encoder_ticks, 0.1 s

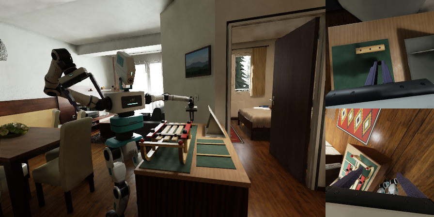R joints -4 114 31 81 -50 100 -129, 406 -435 445, 26 32 -91, -60 -69 -42, 128. L joints 94 101 -101 72 -105 83 -89, 225 777 108, -13 25 -96, 88 48 1, 14. Torso joints 394. Base. Camera 1198 -723 504, -69 71 -14, 72 69 -5
2001,3345,2404,2972,1482,3186,582,128,3114,3201,901,2868,853,2989,1040,14,394,0,0,2048

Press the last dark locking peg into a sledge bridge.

2001,3345,2404,2972,1482,3185,582,128,3162,3216,901,2992,829,3065,1135,0,395,0,0,2048
